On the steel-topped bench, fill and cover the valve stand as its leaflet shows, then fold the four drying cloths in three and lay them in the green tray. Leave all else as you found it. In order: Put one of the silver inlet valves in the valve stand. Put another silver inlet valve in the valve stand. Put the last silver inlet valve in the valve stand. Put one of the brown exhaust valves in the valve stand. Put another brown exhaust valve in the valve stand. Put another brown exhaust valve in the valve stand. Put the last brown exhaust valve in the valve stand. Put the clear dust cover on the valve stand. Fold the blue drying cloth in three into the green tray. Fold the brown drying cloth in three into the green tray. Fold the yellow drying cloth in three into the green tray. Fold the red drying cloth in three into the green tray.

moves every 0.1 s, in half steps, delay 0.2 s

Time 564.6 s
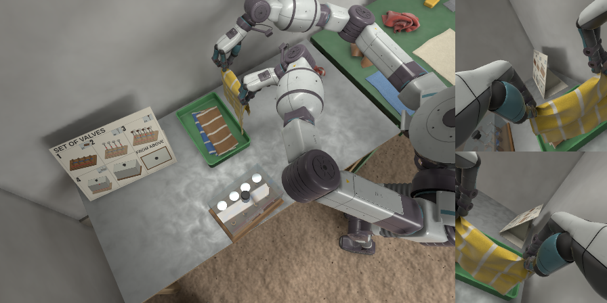C565 R478742461476596484419471450000t522546654i533561654m506558652e616735503 L499744420464593494587535534000t519453654i525434655m505440654e542687319

R467504479 L465502479496498499500e489518486
R472504480 L469504480496498499500
R475508483 L472508483496498499500
R479510487 L476510487497498497500
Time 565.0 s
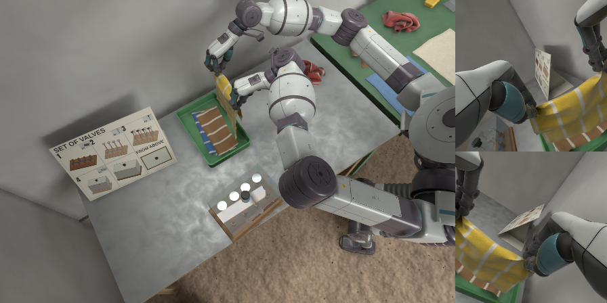C565 R472743457477596485418472449000t522546654i533561654m506558652e609735499 L492744416466594491587535534000t519453654i525434655m505440654e540690316

R482514490501502499500 L482514490
R486518492 L486516492499500496500
R487516490 L489516492
R492514494 L490514493497498497500
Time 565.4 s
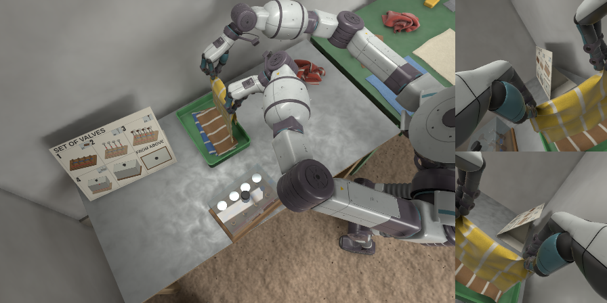C565 R468745455477596485418473450000t522546654i533561654m506558652e605735496 L488747414468594489588534534000t519453654i525434655m505440654e538692315

R493512496501500499500 L493512496
R496508499 L496508499499500499500
R497506497 L496504499500500497500
L497502497
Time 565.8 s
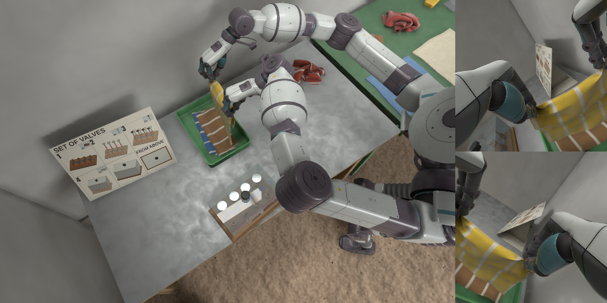C565 R466748454478597486418474450000t522546654i533561654m506558652e604736495 L486750412470594487588533534000t519453654i525434655m505440654e538694314

hold
hold
hold
hold
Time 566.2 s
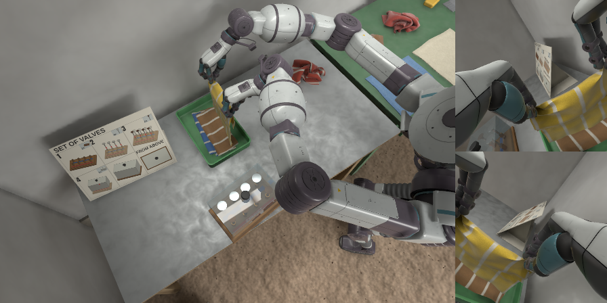C565 R466748453478597486418474450000t522546654i533561654m506558652e603736495 L486750412471595488588532535000t519453654i525434655m505440654e537694314

hold
hold
hold
hold
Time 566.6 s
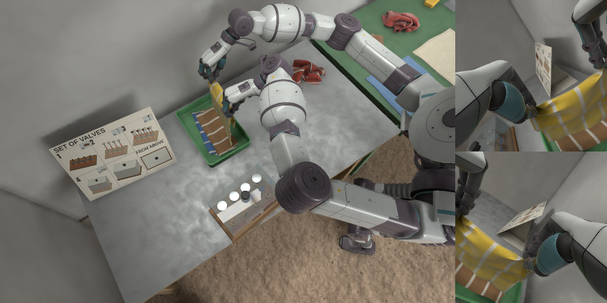C565 R466748453478597486418474450000t522546654i533561654m506558652e603736495 L486750412471595488588532535000t519453654i525434655m505440654e537694314

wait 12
R501502501 L501504501
R500504503 L503508503
R501508504 L506514506501500499500
R503510506501500499500 L507516507e500502506
R506514506 L507522507500500497500
R506514506501498499500 L510524507500500497500
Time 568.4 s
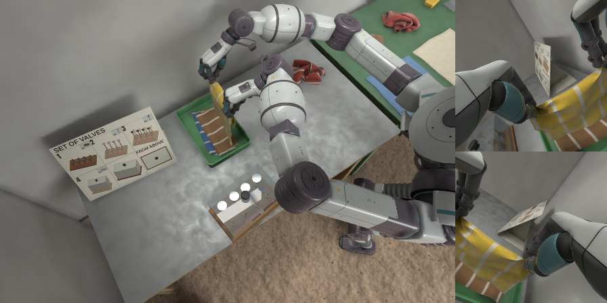C565 R466750454478597486418474450000t522546654i533561654m506558652e604737495 L487752413471595488588531535000t519453654i525434655m505440654e537695315

R503518506 L508528506
R500522503501500499500e506502503 L506528506501500499500
R499526501 L500528503
R497526497 L496528499
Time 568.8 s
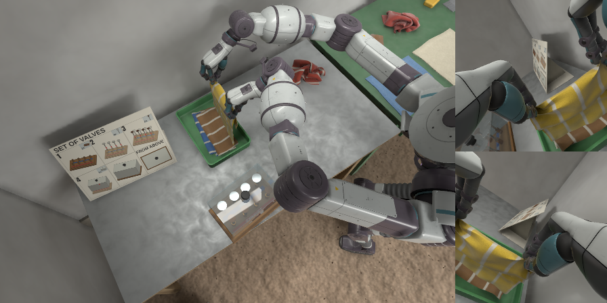C565 R467753455479597487418475449000t522546654i533561654m506558652e605738496 L488757414472595488589530535000t519453654i525434655m505440654e536698316

R492524494 L492524494
R486520492 L486520492
R482512487 L480512486
R480508486 L477508483e497502483
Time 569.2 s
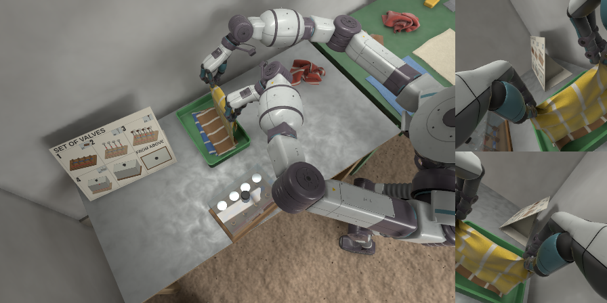C565 R465758454479597487418476449000t522546654i533561654m506558652e604740495 L487762414473596489589530535000t519453654i525434655m505440654e535701316

R477506483 L476506482e499498482
R477506483 L476506484
R477506486 L475506486
R476508484 L475508483
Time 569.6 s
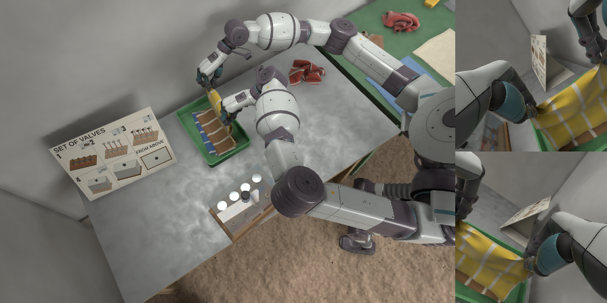C565 R461759451480597487418476449000t522546654i533561654m506558652e600740492 L482764410473596489589529535000t519453654i525434655m505440654e535701313

R476510484 L475510483
R476512484 L475510483
R479510484e486496486 L477510486
R480510489 L482510487
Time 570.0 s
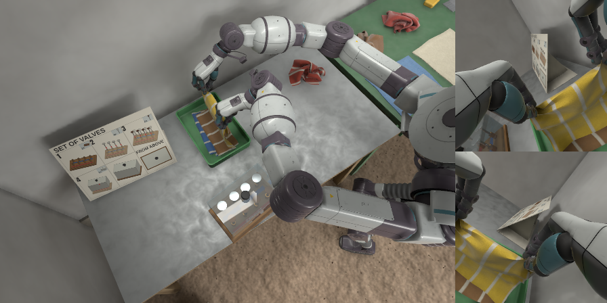C565 R456761448480597487418476449000t522546654i533561654m506558652e595741489 L477766407473596489589529535000t519453654i525434655m505440654e534703310

R484506490 L486508492
R489506492 L487506493
R492504494 L490504493
R493502496 L493502496
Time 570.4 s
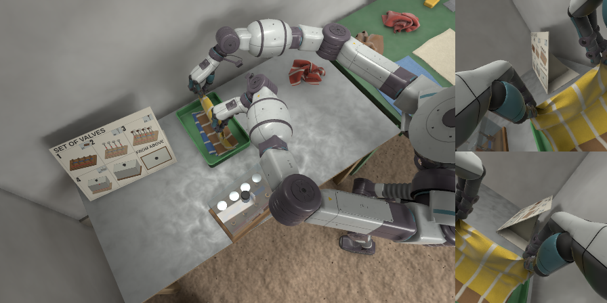C565 R453763446480597487418476449000t522546654i533561654m506558652e592740486 L474767405473596489589529535000t519453654i525434655m505440654e533704308

L497500497
hold
hold
hold
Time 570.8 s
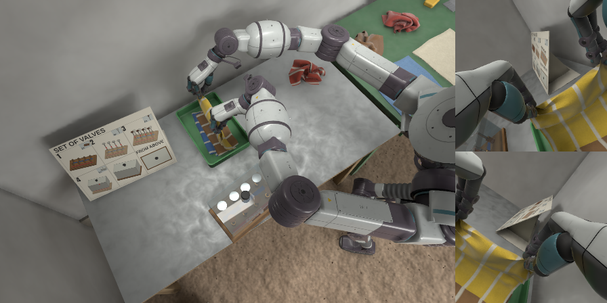C565 R452763445479597487418476449000t522546654i533561654m506558652e592741485 L473768404473596489589529535000t519453654i525434655m505440654e533705308

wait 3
R496504499 L496502499
R493508496 L492506494
R487514490 L484512490e499502496
R482518487 L480518486e497506492
R476522484 L476520484501502499500e496508490
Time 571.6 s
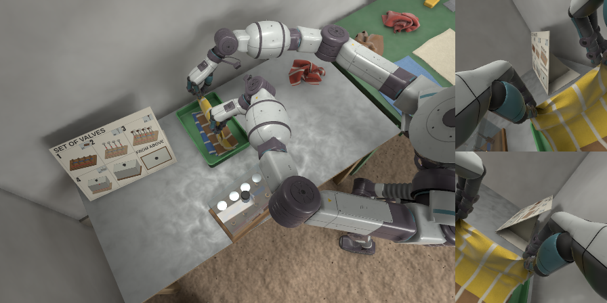C565 R451764445479597487418476449000t522546654i533561654m506558652e591741484 L472769404473596489589530535000t519453654i525434655m505440654e532705307

R475526483 L472526480
R473528482 L470526482
R475530483 L472530480
R475532483 L473530485
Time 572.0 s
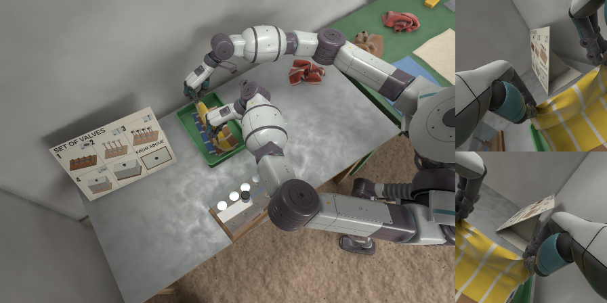C565 R447768442480597487418476449000t522546654i533561654m506558652e586743480 L467773400473596489589529534000t519453654i525434655m505440654e532708304

R476532482 L475532483
R475534483 L476532484
R476532484 L475532483e496514493
R479532487 L477530486
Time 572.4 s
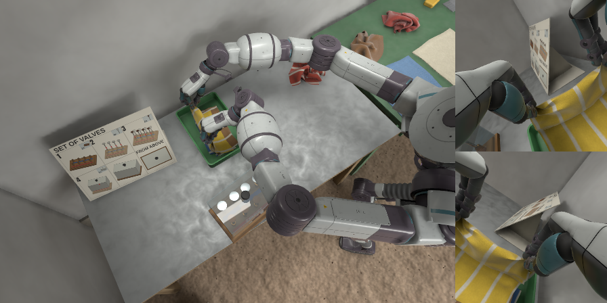C565 R441775438480597487418476449000t522546654i533561654m506558652e582746474 L462779397474596489589529534000t519453654i525434655m505440654e530712302

R484528490 L484526490
R490526493 L492524494
R494522494 L494520494
R497516497 L496516496
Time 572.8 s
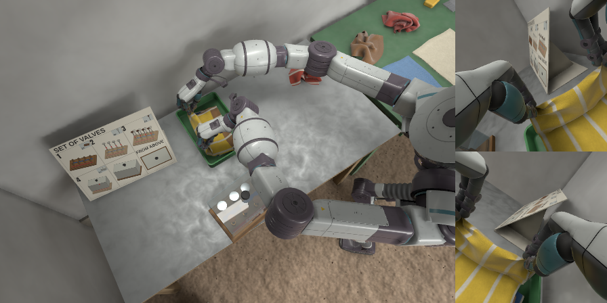C565 R437781436480597487418476449000t522546654i533561654m506558652e579749471 L458785394473596489589529534000t519453654i525434655m505440654e529715301

R499512499 L497510497
R499506499 L499506499
L500502500
hold
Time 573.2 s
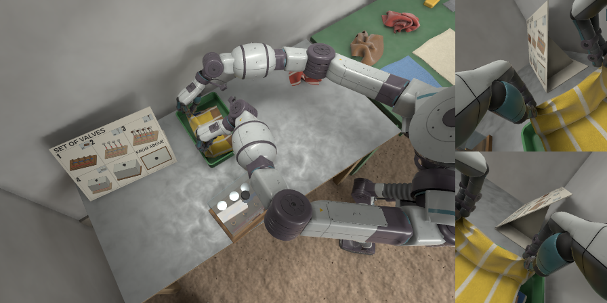C565 R437784435479597487418476449000t522546654i533561654m506558652e579751470 L457788394473596489589529534000t519453654i525434655m505440654e529716301

hold
R504500504 L504502504
R508502506e507496513 L508502506
R513504510e513496518 L514504508e501496510
R517506511 L518506510
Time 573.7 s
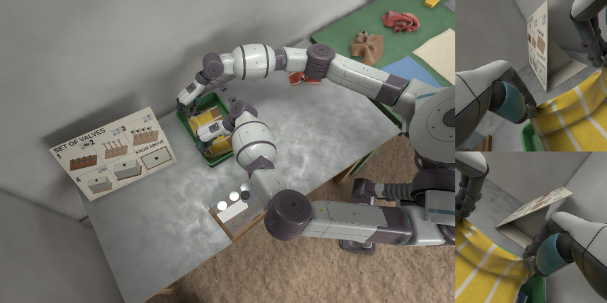C565 R437784435479597487418476449000t522546654i533561654m506558652e580750471 L457788394473596490589529534000t519453654i525434655m505440654e529717302

R524508516 L523508514499498501500
R527512518 L525514517
R525516517 L526518520
R523520517 L525520517
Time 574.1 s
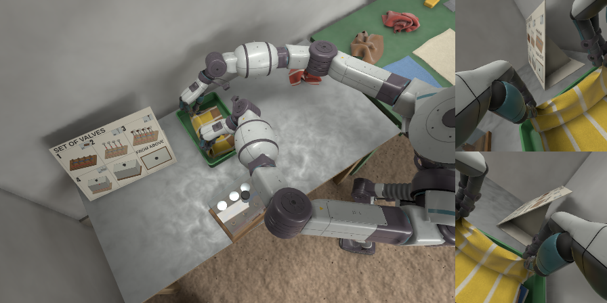C565 R441786438479597488418476449000t522546654i533561654m506558652e584751476 L461790396473596489589529535000t519453654i525434655m505440654e529717304

R523524514499500499500 L523522514
R523526514 L523524514
R523524514 L523524514e499506518
R524524516 L524524516
